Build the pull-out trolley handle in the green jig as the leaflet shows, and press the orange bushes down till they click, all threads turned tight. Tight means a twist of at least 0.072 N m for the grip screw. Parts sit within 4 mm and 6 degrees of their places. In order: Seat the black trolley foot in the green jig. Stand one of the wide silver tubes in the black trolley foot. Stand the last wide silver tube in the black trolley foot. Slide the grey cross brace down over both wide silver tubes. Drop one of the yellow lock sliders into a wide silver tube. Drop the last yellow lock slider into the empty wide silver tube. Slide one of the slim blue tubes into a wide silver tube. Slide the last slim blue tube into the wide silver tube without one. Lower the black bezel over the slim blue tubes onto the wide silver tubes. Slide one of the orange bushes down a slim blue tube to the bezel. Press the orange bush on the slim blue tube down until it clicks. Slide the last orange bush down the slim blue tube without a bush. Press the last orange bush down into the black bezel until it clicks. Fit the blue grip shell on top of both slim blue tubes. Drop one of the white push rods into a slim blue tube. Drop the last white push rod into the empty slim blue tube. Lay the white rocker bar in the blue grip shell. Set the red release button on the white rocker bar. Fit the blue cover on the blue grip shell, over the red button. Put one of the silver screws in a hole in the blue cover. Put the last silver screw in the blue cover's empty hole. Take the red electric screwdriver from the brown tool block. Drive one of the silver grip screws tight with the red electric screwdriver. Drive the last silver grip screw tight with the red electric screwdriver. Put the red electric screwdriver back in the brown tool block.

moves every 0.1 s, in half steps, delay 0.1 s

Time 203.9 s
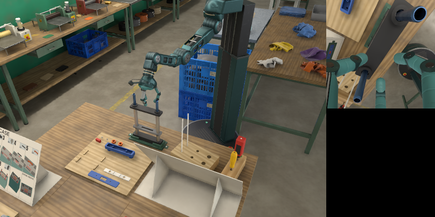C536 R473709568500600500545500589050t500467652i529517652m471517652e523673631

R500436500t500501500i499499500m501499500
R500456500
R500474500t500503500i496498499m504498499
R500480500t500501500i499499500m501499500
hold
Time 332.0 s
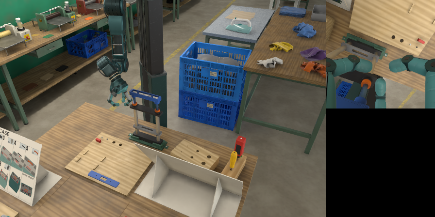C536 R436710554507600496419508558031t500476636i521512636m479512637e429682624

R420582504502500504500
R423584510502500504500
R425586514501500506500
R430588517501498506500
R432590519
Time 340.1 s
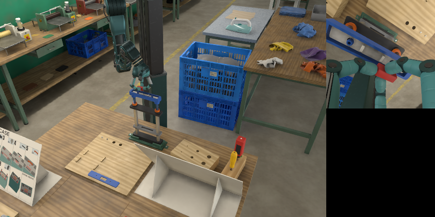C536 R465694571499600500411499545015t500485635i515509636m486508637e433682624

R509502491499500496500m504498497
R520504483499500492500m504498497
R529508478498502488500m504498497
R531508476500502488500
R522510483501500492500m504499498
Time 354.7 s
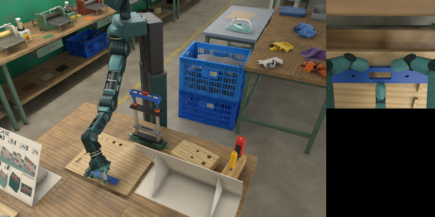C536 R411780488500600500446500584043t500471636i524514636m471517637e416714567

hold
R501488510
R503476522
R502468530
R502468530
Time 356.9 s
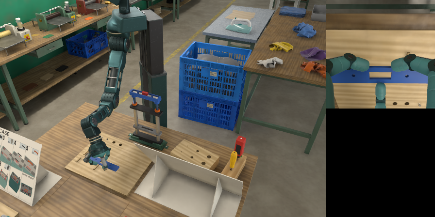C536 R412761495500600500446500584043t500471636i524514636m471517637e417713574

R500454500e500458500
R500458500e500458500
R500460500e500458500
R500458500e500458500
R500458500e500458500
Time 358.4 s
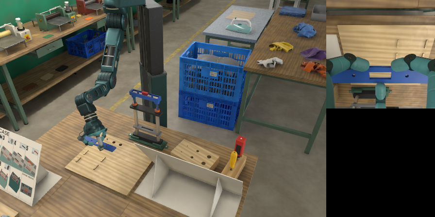C536 R412727495500600500446500584043t500471636i524514636m471517637e417679574

R500456500e500456500
R498456500e500456500
R498458500e500456500
R500458500e500456500
R500462500e500458502
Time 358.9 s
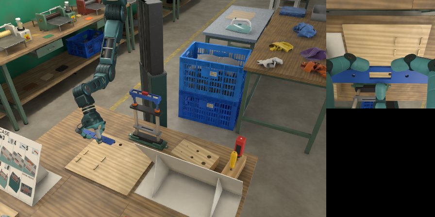C536 R412715495500600500446500584043t500471636i524514636m471517637e417668574

R500468500e500460502
R500478502e500472502
Re500486502
hold
hold
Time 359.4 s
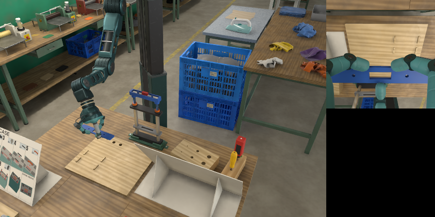C536 R412709495500600500446500584043t500471636i524514636m471517637e417660574

hold
B494500500
B480500500
B464500500
B454500500
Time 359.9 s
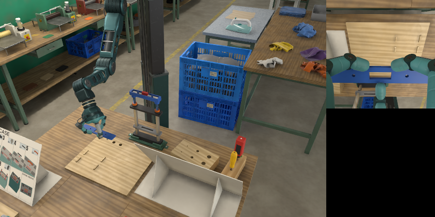C536 R415709497501600500446500584043t500471636i524514636m471517637e420660575

B454500500
B462500500
R496500499 B479500500
hold
hold
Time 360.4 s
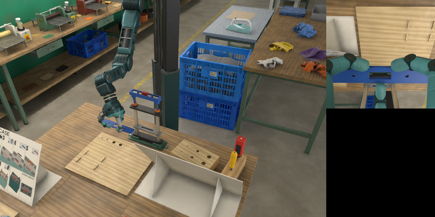C536 R435708505499600500446500584043t500471636i524514636m471517637e438660583

hold
hold
hold
hold
hold
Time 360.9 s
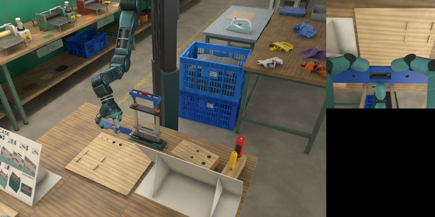C536 R433708504500600500446500584043t500471636i524514636m471517637e438659582

hold
R506498513
R527490535
R550480562
R565474580500502500500
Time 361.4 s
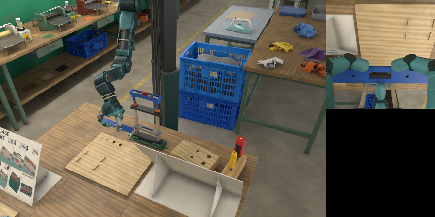C536 R436707508500600500446500584043t500471636i524514636m471517637e439662585

R568474592500504500500
R563474595502504500500
R559472595502504500500
R558470593502504500500
R559468595
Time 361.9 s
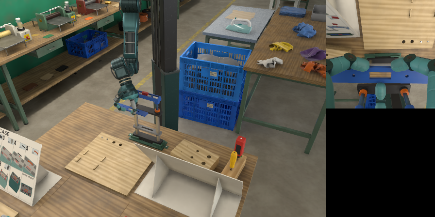C536 R453700532500600499448501586043t500471636i524514636m471517637e448674603

R557464600
R553462600
R547464597
R539468582502496500500
R531472565
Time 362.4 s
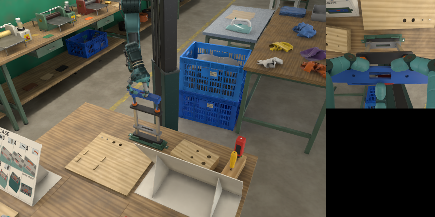C536 R466691557500600499449501586043t500471636i524514636m471517637e453680618

R522478544502496500500
R514486528
R508492517502498500500
R505494509502498500500
R502496504
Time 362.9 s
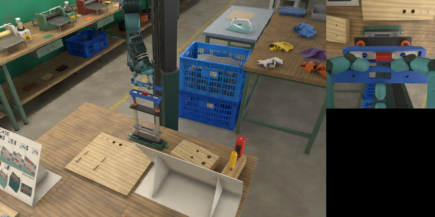C536 R470687566500600500446500584043t500471636i524514636m471517637e454681622

hold
hold
R496514497504498498500
R489530493506498497500
R483540492506498497500
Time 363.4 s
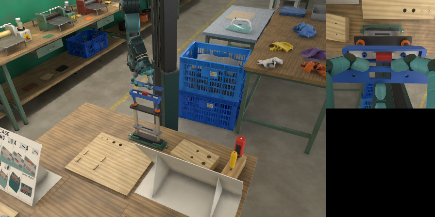C536 R470688566501600501445499584043t500471636i524514636m471517637e454681622

R483540492506498497500
R489532495504498498500
R496522499
R500516500
R500514500
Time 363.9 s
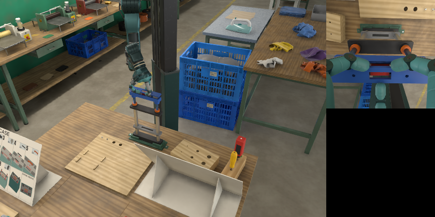C536 R467697565502600505444497583043t500471636i524514636m471517637e452681626

R500512500
R498510500500502500500
hold
hold
hold
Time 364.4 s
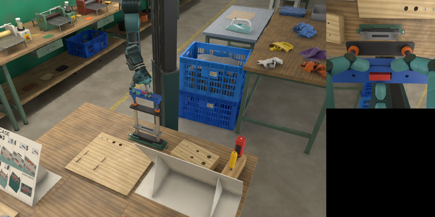C536 R467699565502600505445497583043t500471636i524514636m471517637e452682628

hold
Rt500501501i498499500m506497499
Rt500497507i503502505m501499504
Rt500492509i509505509m496502508
Rt500491508i510506509m494503508
Rm493504506
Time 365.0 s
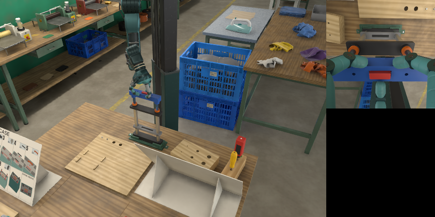C536 R467699565502600505445497583052t500466643i529517643m469518643e452682628

Rm497502502
Rt500498500m499500500
Rt500500499
hold
Rt500499501
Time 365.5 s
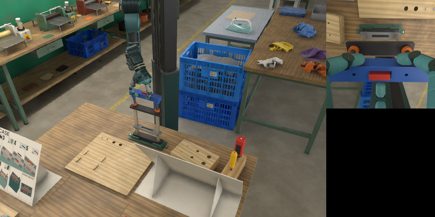C536 R467699565502600505445497583062t500462645i534520646m465520646e452682628

hold
hold
R500480500t500502497i498499496m503498496
R498460496500502500500t500507492i493496490m508495490
R480456470500510500500t500512491i490494491m510494491
R459474445500520500500i491495494m509495494
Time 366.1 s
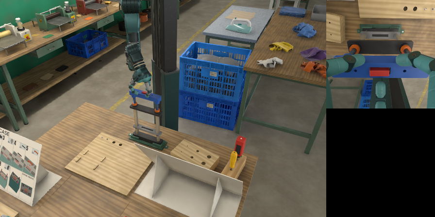C536 R467695565502600505445497584055t500464643i531518642m469518642e452681625

R439510433500528500500t500505497i492495498m508495498
R427544437498530500500t500502499m505497500
R421568450498530502500t500503499i496497500m504498500
R419578464498530502500t500505500i496498500m504498500
R419584478496528502500t500505500m504498500
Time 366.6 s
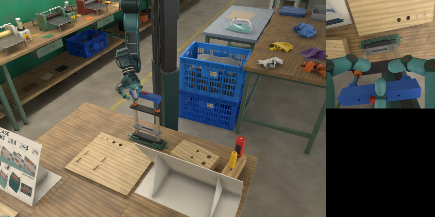C536 R452699550503600504466497594031t500474636i519511636m480511637e449680618

R420586488496528502500t500504500i498499500
R423590496497528504500t500504500
R424594504499528504500t500501499i497498499m503499499
R427596513498526502500t500501500i499500500m501500500
R432596523498526502500t500501499i498499499m502499499
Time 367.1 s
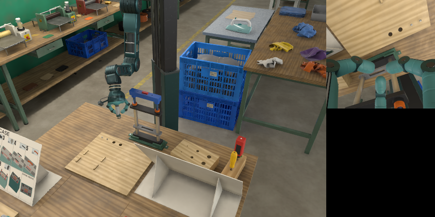C536 R432722547503600502490498599021t500480636i516509636m484509636e446681624

R437596528497524504500t500501500i501500500m499501500
R440598534497524504500
R445600541499524504500
R449600545499524504500
R456600548498522502500
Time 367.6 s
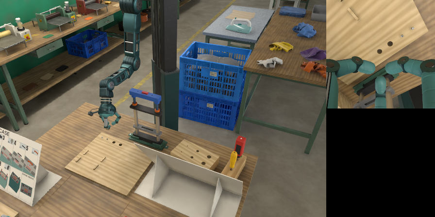C536 R415746554502600501512499599020t500481636i516509636m484509636e446682629

R462598551498522502500
R470586548501518504500
R479570541501514504500
R488550530500510502500
R493532521500506502500
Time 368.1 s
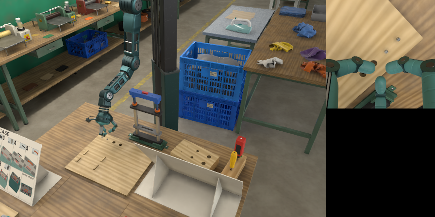C536 R406769565501600501529499596020t500481636i516509636m484509636e445682630

R496518513498504502500
R497512506
R501506504500502500500
hold
R500500500
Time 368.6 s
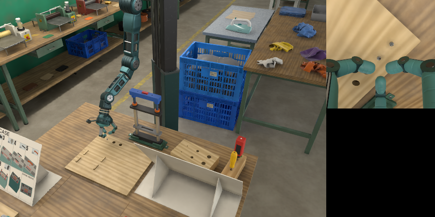C536 R405774569500600500533500594020t500481636i516509636m484509636e444682630

hold
R500502500
R498514496
R497528492
R497538492
R499542496
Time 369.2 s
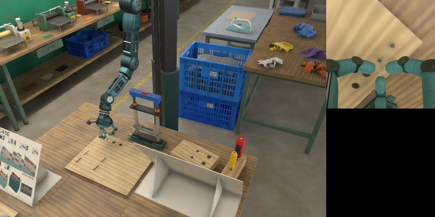C536 R405777568500600500533500594020t500481636i516509636m484509636e442681628

R500534500
R500522502
R500514500
R500510500
R500506500
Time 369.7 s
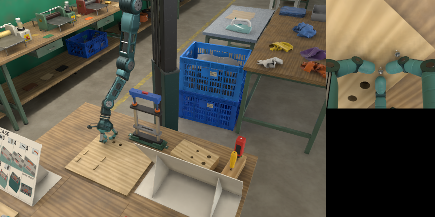C536 R405785568500600500533500594020t500481636i516509636m484509636e437679621

hold
Rt500500501i500500501
Rm500500501
Rt500502501i498499501m502499501
Rt500505500i496498500m504498500
Ri496498500
Rt500504500i496498500m504498500
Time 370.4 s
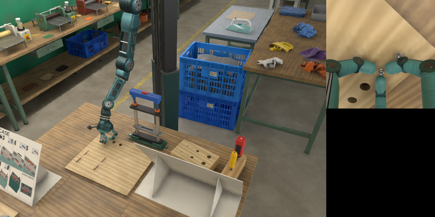C536 R404785567500600500533500594016t500484636i514508636m486508636e436679620

Rt500504501i496498501m504498501
Ri496498501m504498501
Rt500504500i496498500m504498500
Rt500500499i498499499m502499499
Ri498499498m502499498
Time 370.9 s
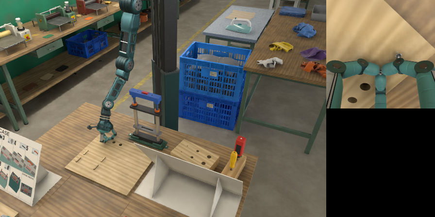C536 R404785567500600500533500594005t500489637i509505637m490506637e436679620

hold
Ri499499499m501499499
hold
hold
R502496502
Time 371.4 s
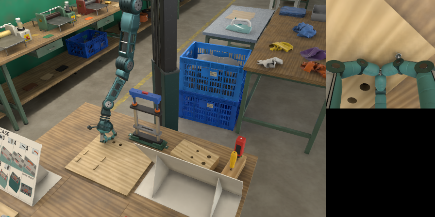C536 R404786567500600500533500594006t500488636i509505636m490506636e436679620

R502486500
R502464498500498500500
R503442496500496500500i499499499
R511420491500490500500m501499499
R518402482500486500500
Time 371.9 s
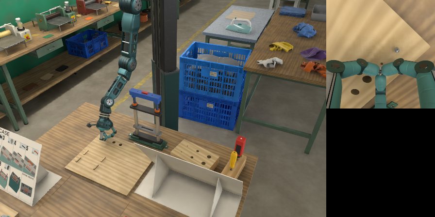C536 R405779567500600500532500595006t500488636i509505636m490506636e441681626

R527394474500480500500
R534394469500478498500
R538396467502476498500m501499499
R542398466502474500500m501499499
R547400470500472498500i499499499m501499499
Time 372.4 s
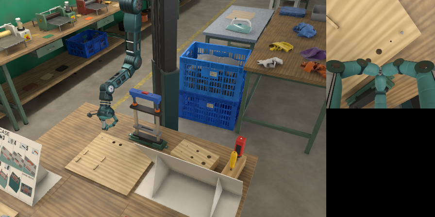C536 R412752561500600500516500599006t500488636i509505636m490506636e448682634

R551402471500470498500i499499499m501499499
R557404471500470498500i499499499m501499499
R561406472502468498500i499499499m501499499
R565408475502466498500i499499499m501499499
R570412477500466498500i499499499m501499499
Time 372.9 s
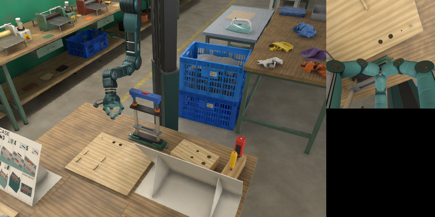C536 R425727554499600500490500599006t500488636i509505636m490506636e448682631

R576414482500466498500i499499499m501499499
R581418488502464498500i499499499m501499499
R586424495502462500500i499499499m501499499
R589430501500462500500i499499499m501499499
R592438508500462498500i499499499m501499499
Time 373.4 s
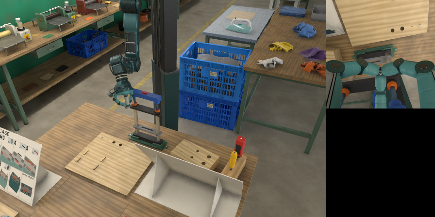C536 R445706550499600500460500592006t500488636i510505636m490506636e448681623

R593448516502460498500i499499499m501499499
R592462526502460498500i499499499m501499499
R589472533502462498500m501499499
R575486535502468498500t500501499
R559496533500474498500m501499500
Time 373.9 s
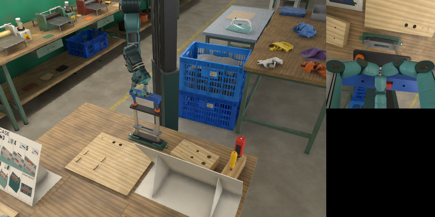C536 R468693555499600500431500573006t500488636i510505636m490506636e453680617

R538502527500480498500m501499500
R525504519500486498500m501498500
R513504510t500501500m501498499
R509504505502496500500i499499500m501498499
R504502503m501498499
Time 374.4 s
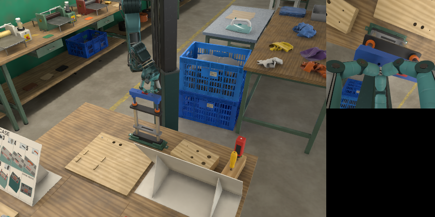C536 R478693562500600500421500561006t500488636i510506636m490506636e455680620

Rm501498499
Ri499498499m501498499
Ri499498499m501498499
Ri499498499m501498499
R500510500i499498499m501498499
R500520500i499498499m501498499
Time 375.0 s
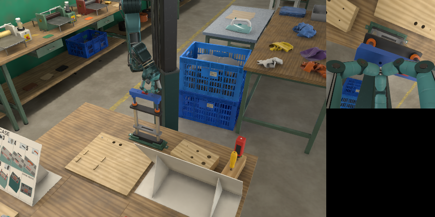C536 R479694562500600500420500560006t500489636i510506636m490506636e455680620

R500522500
R500516500
R500512500
R500510500
hold
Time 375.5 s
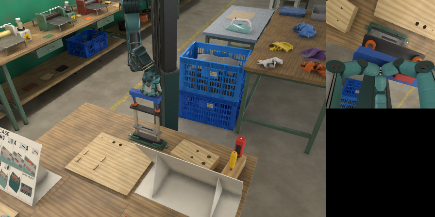C536 R479698562500600500420500560006t500489636i510506636m490506636e454681623

hold
hold
R500500500i500499499m500499499
Rt500500499i499500500m501500500
Rt500499500i501501500m499501500
Rt500498500i502501500m498501500
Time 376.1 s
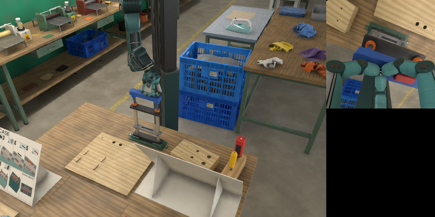C536 R479699562500600500420500560006t500489636i510506636m490506636e454681624

Rt500497500i503501500m497501500
Rt500497500i503502500m497502500
Rt500496500i504502500m496502500
hold
hold
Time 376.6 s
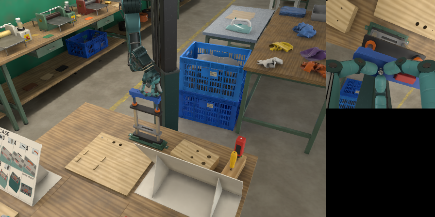C536 R479699562500600500420500560015t500484636i513508636m486508636e454681624

hold
hold
Rt500499501
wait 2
R500480500
R496460497500502500500
R473452479500512500500
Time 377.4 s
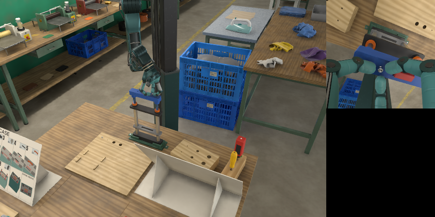C536 R479696562500600500420500560019t500482637i515509636m484509636e454681623

R445462463500524500500
R422492456500534500500
R410526457500538500500
R403548466500538500500
R402558476498538502500
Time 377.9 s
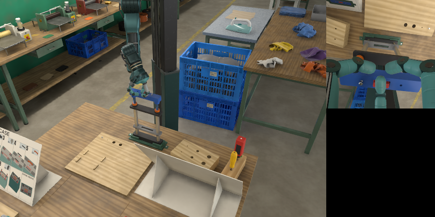C536 R462694553501600501438500578019t500482637i515509636m484509636e451679616

R403566484498538502500
R406570492498536502500
R409572500498536502500
R410576508500536502500
R413580515500534502500
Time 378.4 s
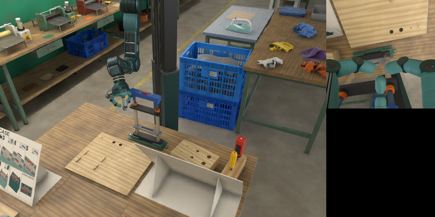C536 R437711550501600500467500594019t500482637i515509636m484509636e447681623

R416582521498532502500
R421584526498532502500
R425586530498532502500
R430588533500532502500
R434590537500530502500
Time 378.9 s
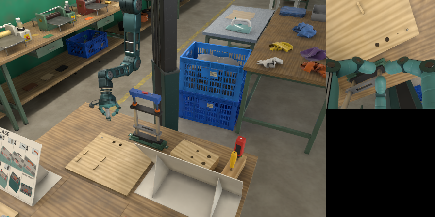C536 R416732556501600500496500600019t500482637i515509636m484509636e446682630

R437592540498530502500
R443594544498528502500
R449598545500526502500
R455598544500526502500
R465592539498522502500
